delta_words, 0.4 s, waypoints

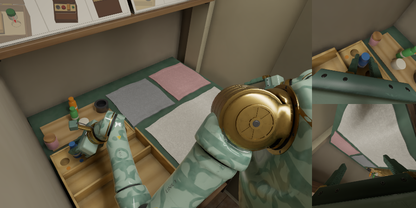R 392 524 600, -58 70 42, 5 54 -84, 110. L -261 619 420, -72 69 8, 9 -3 100, 28. Base. Camera 1495, 3 69 72, 100 -4 0

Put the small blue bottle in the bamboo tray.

R right 0 L left 3 down 2 near 1 tipaway 0 close 10 B500500500
